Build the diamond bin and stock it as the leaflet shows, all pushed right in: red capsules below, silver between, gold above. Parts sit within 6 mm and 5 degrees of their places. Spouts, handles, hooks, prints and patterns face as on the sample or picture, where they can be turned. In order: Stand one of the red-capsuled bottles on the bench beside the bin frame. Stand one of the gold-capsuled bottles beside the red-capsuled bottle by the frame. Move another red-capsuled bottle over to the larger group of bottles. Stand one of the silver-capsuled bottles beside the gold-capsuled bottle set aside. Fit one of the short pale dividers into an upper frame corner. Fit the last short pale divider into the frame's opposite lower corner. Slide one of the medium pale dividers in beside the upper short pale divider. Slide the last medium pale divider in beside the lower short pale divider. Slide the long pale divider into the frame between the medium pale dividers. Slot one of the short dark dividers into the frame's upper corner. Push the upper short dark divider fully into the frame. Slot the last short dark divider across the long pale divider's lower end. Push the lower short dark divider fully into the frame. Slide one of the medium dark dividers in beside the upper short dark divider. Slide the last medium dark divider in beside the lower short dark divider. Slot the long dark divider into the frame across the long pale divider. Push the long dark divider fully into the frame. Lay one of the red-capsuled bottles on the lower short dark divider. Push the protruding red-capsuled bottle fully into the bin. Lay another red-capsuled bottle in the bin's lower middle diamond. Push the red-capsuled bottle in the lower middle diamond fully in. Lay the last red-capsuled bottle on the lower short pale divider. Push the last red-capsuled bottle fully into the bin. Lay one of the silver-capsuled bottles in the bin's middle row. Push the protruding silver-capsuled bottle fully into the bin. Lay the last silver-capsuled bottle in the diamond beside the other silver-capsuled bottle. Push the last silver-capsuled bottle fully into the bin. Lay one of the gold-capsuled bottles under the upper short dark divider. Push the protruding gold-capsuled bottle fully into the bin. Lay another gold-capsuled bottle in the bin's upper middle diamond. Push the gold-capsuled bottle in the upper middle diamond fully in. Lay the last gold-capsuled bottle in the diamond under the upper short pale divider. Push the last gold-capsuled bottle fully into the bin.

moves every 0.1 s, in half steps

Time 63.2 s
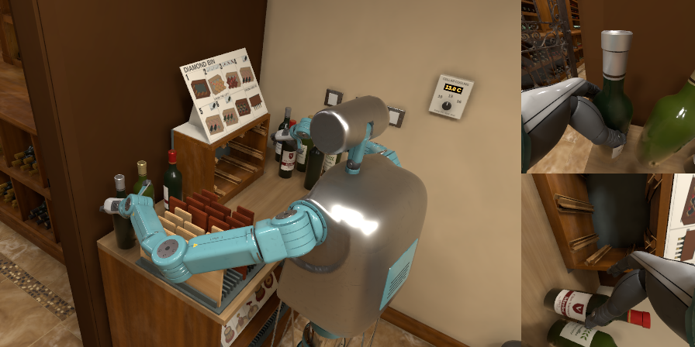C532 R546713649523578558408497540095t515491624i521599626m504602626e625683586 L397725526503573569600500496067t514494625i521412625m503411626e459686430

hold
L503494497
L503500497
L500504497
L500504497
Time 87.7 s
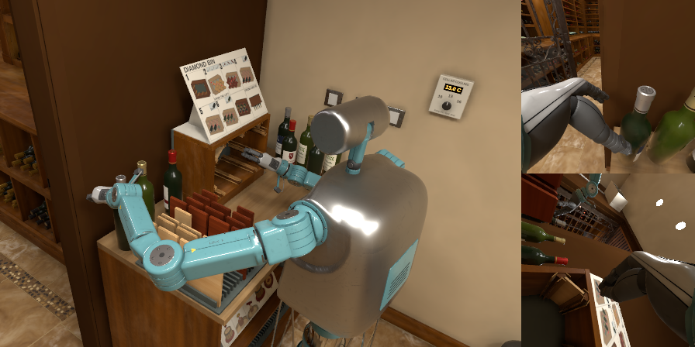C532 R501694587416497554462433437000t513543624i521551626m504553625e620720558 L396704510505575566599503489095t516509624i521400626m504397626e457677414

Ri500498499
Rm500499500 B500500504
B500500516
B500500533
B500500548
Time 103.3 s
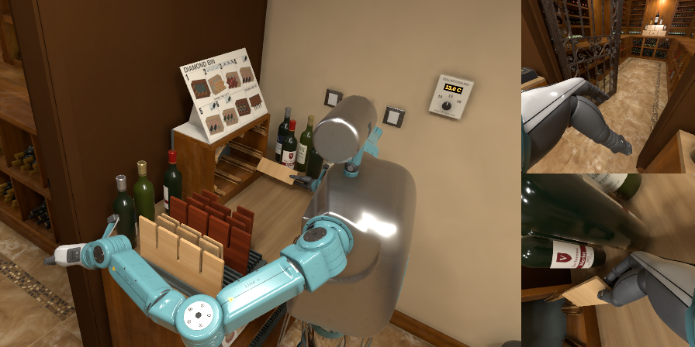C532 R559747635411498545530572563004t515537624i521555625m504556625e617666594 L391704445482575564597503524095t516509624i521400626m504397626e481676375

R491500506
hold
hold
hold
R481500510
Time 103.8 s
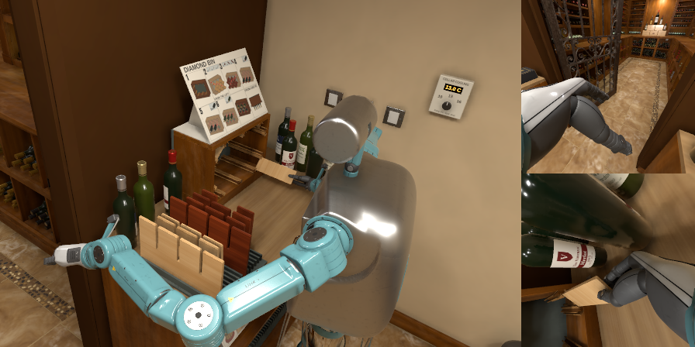C532 R557747636411498545530572563004t515537624i521555626m504556625e617667594 L391704445482575564597503524095t516509624i521400626m504397626e481676375

R463500522
R453500532
R449500533
R447498535
R446498536
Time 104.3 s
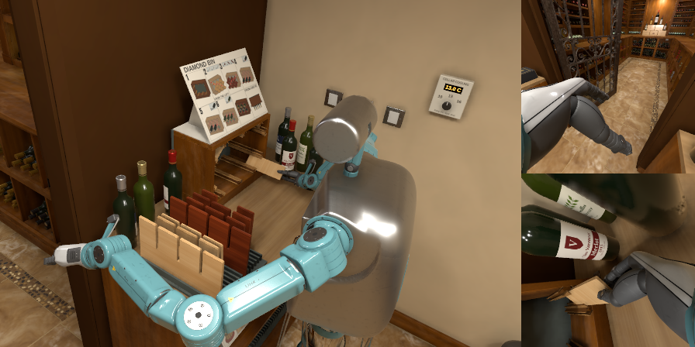C532 R544747645411498545530572563004t515537624i521555626m504556625e613671595 L391704445482575564597503524095t516509624i521400626m504397626e481676375

R444500535e469518505
R444500535
R446498536
R447500535
R450500532
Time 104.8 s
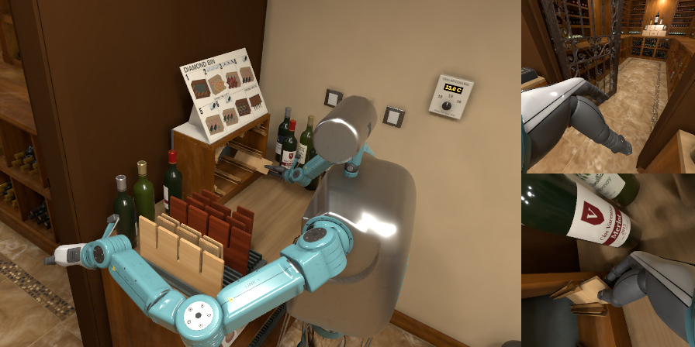C532 R529747654411498545530572563004t515537624i521555626m504556625e604677596 L391704445482575564597503524095t516509624i521400626m504397626e481677375

R453498529
R464498524
R476500515
R490500507
hold
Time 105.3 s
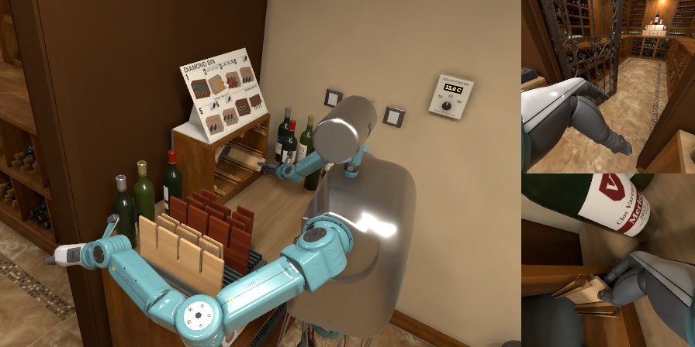C532 R522747659411498545530572563004t515537624i521555626m504556625e598681595 L391704445482575564597503524095t516509624i521400626m504397626e481677375

hold
R500500500t502511497i500493498m500497499
Rt501500500i500499500m500499500
Rt500499500i500501500m500501500
Rt500499500i500502500m500502500
Rt500499500m500503500
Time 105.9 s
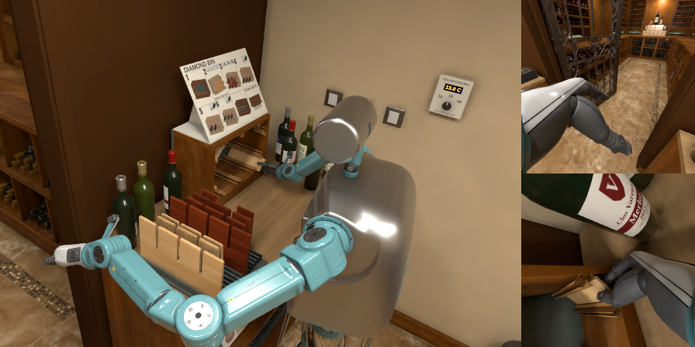C532 R522747659411498545530572563009t515534625i521557626m504558625e598681595 L391704445482575564597503524095t516509624i521400626m504397626e481677375

Rt500498500i500503500m500503500
Rt500496499i500506499m500505500
Rt500497499i500505499m500505500
Rm500506501
Ri500501500
Rm500505501
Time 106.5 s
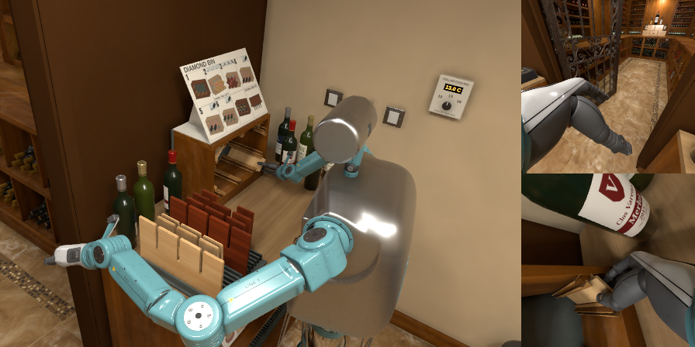C532 R522747659411498545530572563017t515531624i521563625m504562625e598681595 L391704445482575564597503524095t516509624i521400626m504397626e481677375

hold
Rm500505501
hold
R509500494t500500501m499504502
R526500483
R537500475m500499500
R541500474m500497499
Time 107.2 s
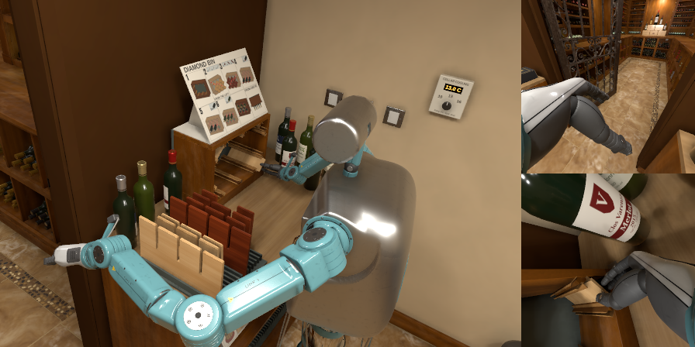C532 R527747656411498545530572563019t515531625i521563625m504566626e602678595 L391704445482575564597503524095t516509624i521400626m504397626e481677375

R530500479500498500500m500496499
R513500490
hold
hold
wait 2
Rt500506500i500496500m500495500
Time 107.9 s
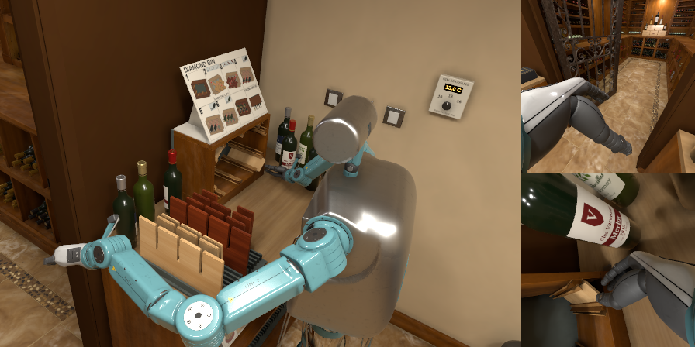C532 R531747653410498544530572563017t515531625i521563625m504562625e605677595 L391704445482575564597503524095t516509624i521400626m504397626e481677375

hold
Rt500506500i500495500m500495500
Rt500506500i500495500m500495500
Rt500506500i500495500m500495500
Rt500506500i500495500m500495500
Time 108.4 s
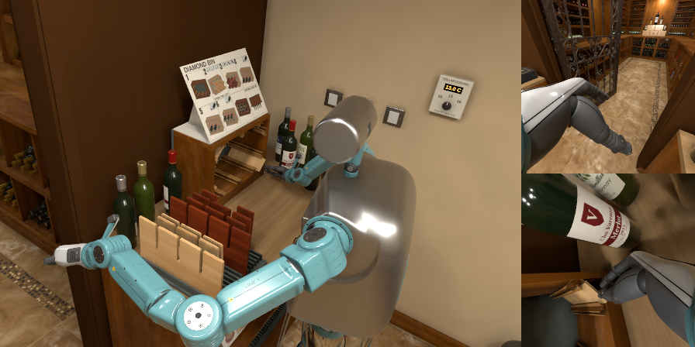C532 R531747653410498544530572563000t515540625i521555625m504554625e605677595 L391704445482575564597503524095t516509624i521400626m504397626e481677375

Ri500495500m500496500
Rt500504498i500498499m500499499
R496500504t501511496i500494497m501497498
R487502510t501511496i500494497m501497498
R477502517t500504499i500497499m500499500
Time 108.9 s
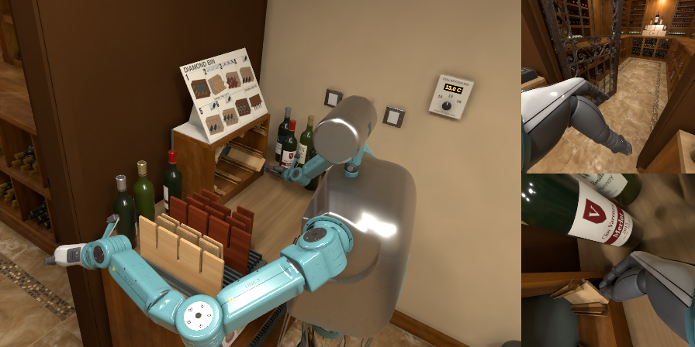C532 R529747654410498544530571563000t515544624i522553625m504551624e604677595 L391704445482575564597503524095t516509624i521400626m504397626e481677375

R467500521
R467500521
R476500515
R487500510
hold
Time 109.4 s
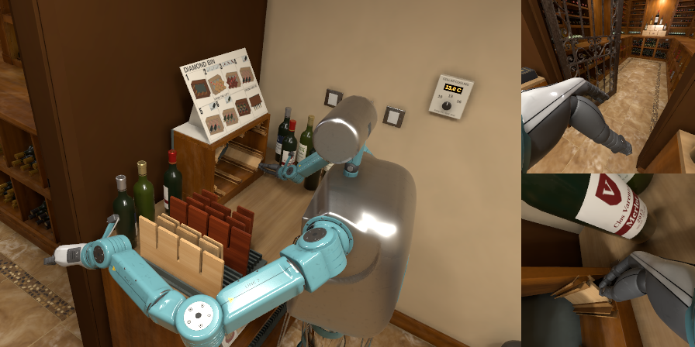C532 R523747658410498544530572563000t515543624i521553625m504550624e599680595 L391704445482575564597503524095t516509624i521400626m504397626e481677375

R496498501t501511496i499493497m500498499
Rt502518493i499488496m501496499
Rt502520492i499487495m501495498
R509498494t502516493i499490496m500497499
R527498482t501503497i499498498m500504500
R539498462496504501500t500489500i500507500m500511501
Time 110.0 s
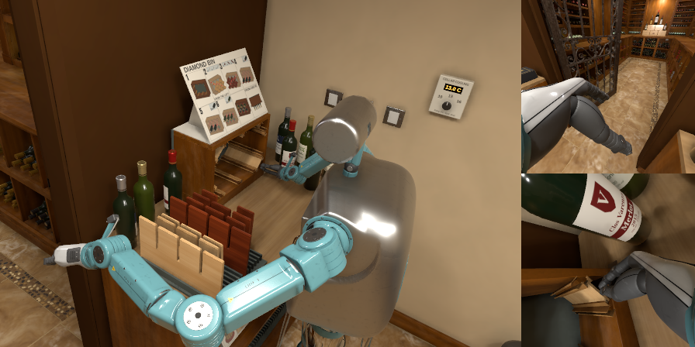C532 R527747656411498545530572563000t515545623i522553625m504551624e601679595 L391704445482575564597503524095t516509624i521400626m504397626e481677375

R540492444487512501500t500485501i500510500m500511501
R523486435480518503500m500510501
R498484438475520503500i499506501
R480482442470522504500m500503500
R475482443470524504500i499501500
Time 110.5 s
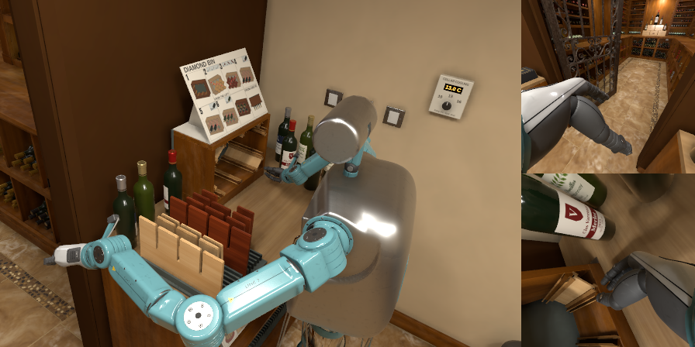C532 R529743640420508559537584539018t515531624i521563626m504563625e607672596 L391704445482575564597503524095t516509624i521400626m504397626e481677375

R477482442470524504500
R477482442470524504500
R477480445470524504500
R477480445470524504500
R477480445470524504500
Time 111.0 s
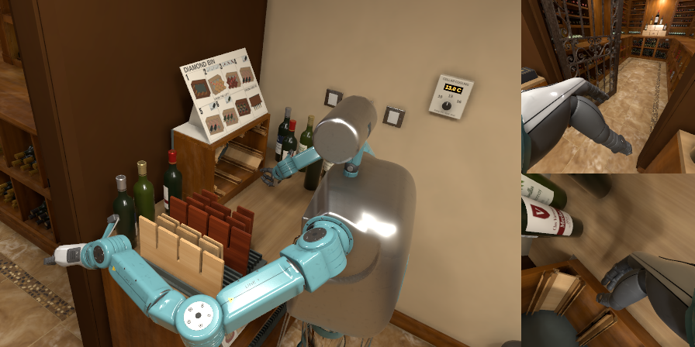C532 R523739625435524572540592506018t515531624i521563625m504563625e604671597 L391704445482575564597503524095t516509624i521400626m504397626e481677375

R475480443472524505500
R474480442472524505500e465502504
R472480440470524504500
R471476439470524504500
R470474437470522507500
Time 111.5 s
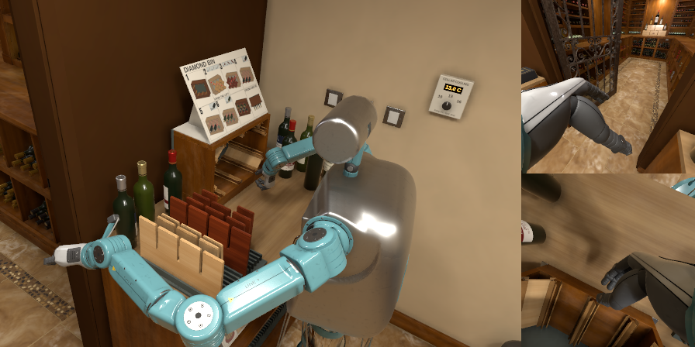C532 R517733608450542576533590472018t515531624i521563625m504563625e595673598 L391704445482575564597503524095t516509624i521400626m504397626e481677375

R465470433469522508500
R463468430469522508500
R461468429470522510500
R458466426470520510500
R457462422469520511500
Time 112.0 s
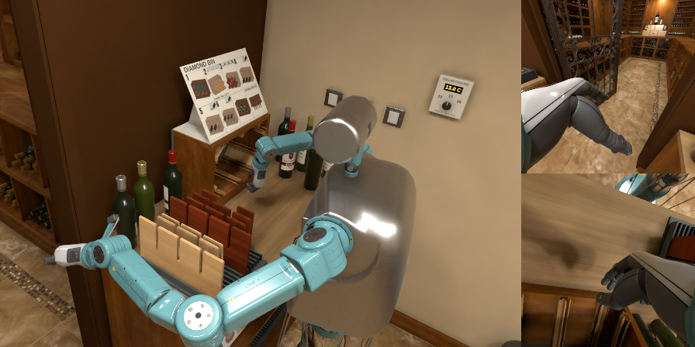C532 R507725588460560570518579442018t515531624i521563625m504563625e583674597 L391704445482575564597503524095t516509624i521400626m504397626e481677375

R454460419470520512500
R452460416470520512500
R450460415470520512500
R450462415469518511500e444498485
R453464415469518511500e446500482
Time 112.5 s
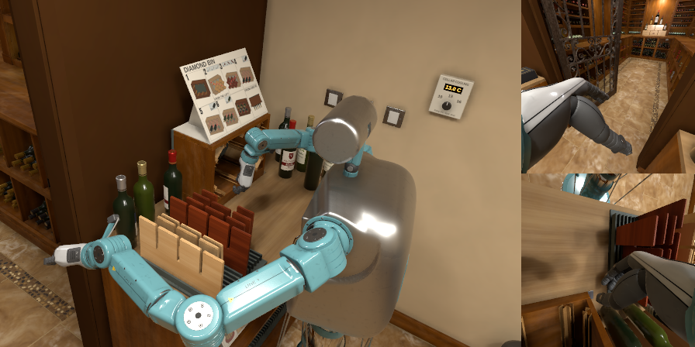C532 R494715565465574557497560420018t515531624i521563625m504563625e568676593 L391704445482575564597503524095t516509624i521400626m504397626e481677375

R454466416469520508500
R456470417467520507500
R454472419467520504500
R456476420467520501500
R457478422466518500500
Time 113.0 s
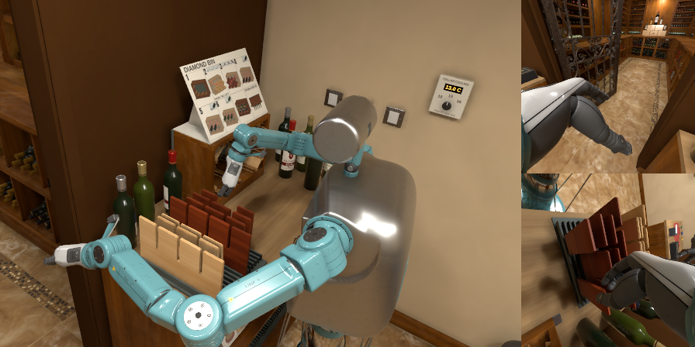C532 R483708541472588539479534408018t515531624i521563625m504563625e553678586 L391704445482575564597503524095t516509624i521400626m504397626e481676375

R460482425466518500500
R463484427466518497500
R461488429466518494500
R461488429466518494500
R463490430468516495500
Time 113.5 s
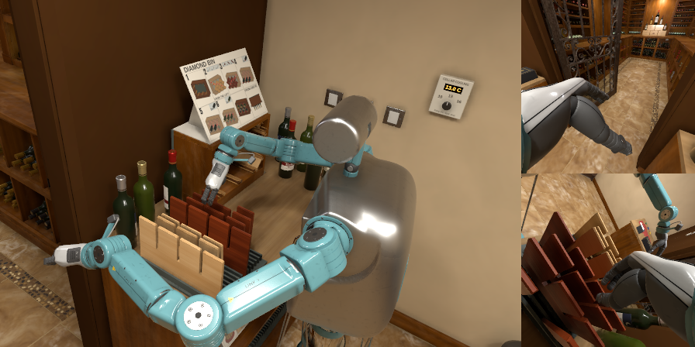C532 R473704520482597513464505407018t515531624i521563625m504563625e542682576 L391704445482575564597503524095t516509624i521400626m504397626e481676375

R463490430468516495500
R463490430466518494500
R466494430466518494500
R465502433468516495500
R471516444475512497500
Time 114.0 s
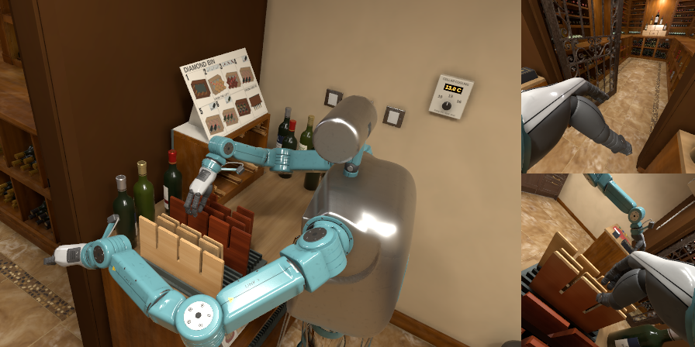C532 R463703501487598485449481416018t515531624i521563625m504563625e535687565 L391704445482575564597503524095t516509624i521400626m504397626e481676375

R482536464484508498500e500524483
R493536484493504498500
R497518497
R500504500
hold
hold
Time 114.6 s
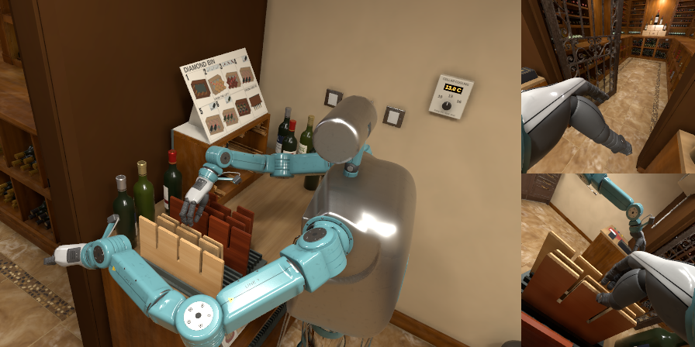C532 R462709497488597481447478418018t515531624i521563625m504563625e535691563 L391704445482575564597503524095t516509624i521400626m504397626e481677375

hold
R499516501
R499530501500500503500
R501530504
R503524506
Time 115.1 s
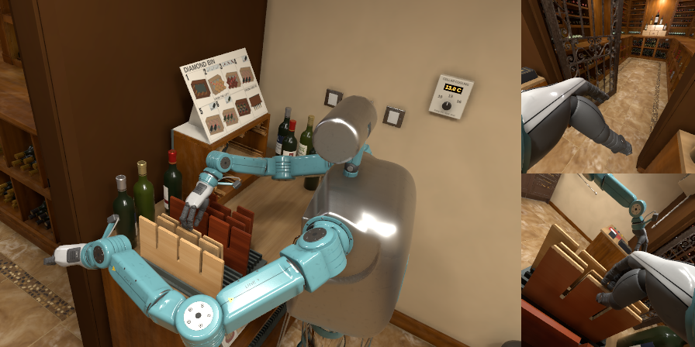C532 R462714498487597481447477418018t515531624i521563625m504563625e537693563 L391704445482575564597503524095t516509624i521400626m504397626e481677375

R504524507
R506528509
R507530510
R507534510
R503538506
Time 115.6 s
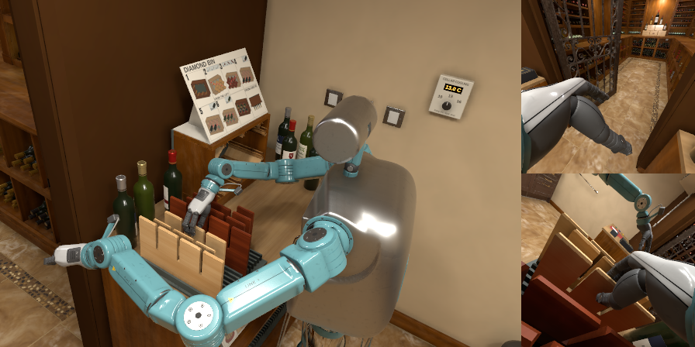C532 R463722500487597481447477418018t515531624i521563625m504563625e540697564 L391704445482575564597503524095t516509624i521400626m504397626e481677375

R500546500
R500546497
R500540497
R499524499
hold
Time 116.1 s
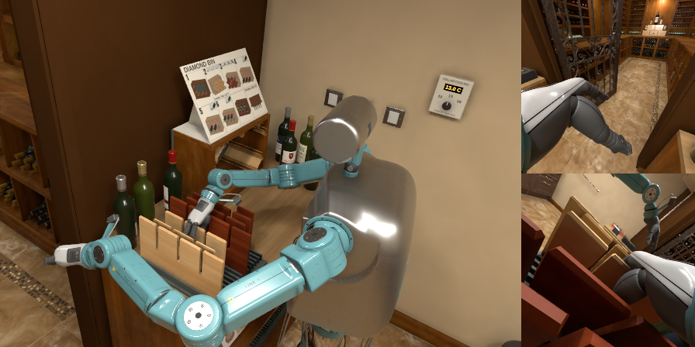C532 R463731500487597481447477418018t515531624i521563625m504563625e543701562 L391704445482575564597503524095t516509624i521400626m504397626e481677375

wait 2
Rt500506500i500495500m500496500
hold
Ri500495500m500495500
Rt500505500i500495500m500495500
Rt500505500i500495500m500495500
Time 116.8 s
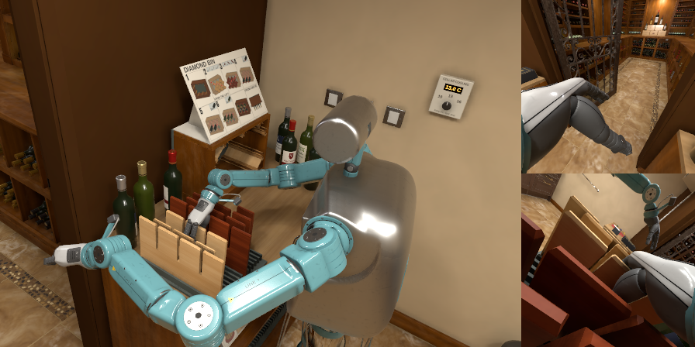C532 R463731500487597481447477418008t515536625i521558626m504559625e543701562 L391704445482575564597503524095t516509624i521400626m504397626e481677375

Rt500503499i500497499m500499500
Rt501510496i499493497m500498498
Rt502517493i499489495m500495497
Rt502519492i499487495m500494497
Rt502519493i499487495m500493497
Rt502518493
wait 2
